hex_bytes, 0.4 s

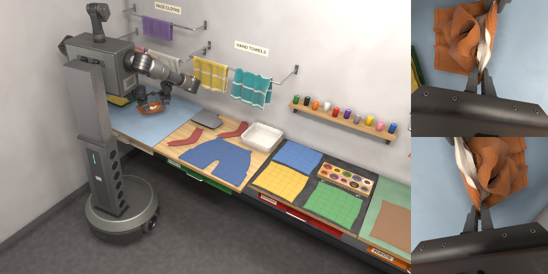R -283 1270 2082, -18 94 28, -37 -33 87, 8. L -396 1270 2031, 8 92 39, 37 34 -87, 9. Base. Camera 2112, 2 60 80, 100 -3 0

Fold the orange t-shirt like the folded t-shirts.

7D47737147F6759AAEEF187E7437B97727F7A97F4A800800800
